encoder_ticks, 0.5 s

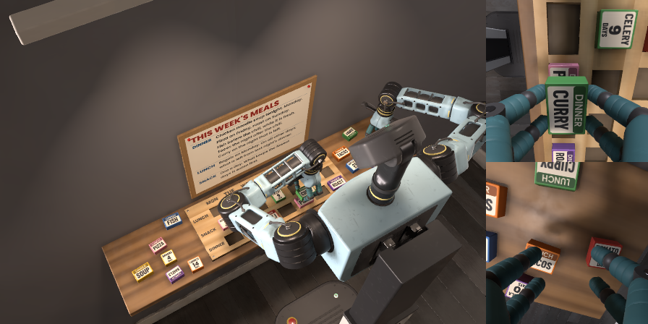R joints 55 80 -71 108 -100 78 -82, 410 -389 75, -1 0 -100, 34 -94 -1, 48, tips 19 -32 131, 19 32 131, -19 32 131, -19 -32 131. L joints 56 15 -79 107 -121 101 86, 343 -20 74, -1 1 -100, 100 0 -1, 34, tips 19 25 130, 19 -26 131, -19 -25 131, -19 25 131. Torso joints 814. Base. Camera -304 565 1461, 51 -27 -82, -50 -87 -3
2672,2962,1246,3278,911,2930,1114,48,19,-32,131,19,32,131,-19,32,131,-19,-32,131,2688,2217,1149,3268,674,3195,3029,34,19,25,130,19,-26,131,-19,-25,131,-19,25,131,814,0,0,2048

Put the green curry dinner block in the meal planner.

2642,2958,1241,3149,924,2877,1113,49,19,-32,131,19,32,131,-19,33,131,-19,-32,131,2679,2072,1106,3121,635,3153,3043,19,19,9,126,19,0,122,-19,-1,122,-19,1,123,814,0,0,2048
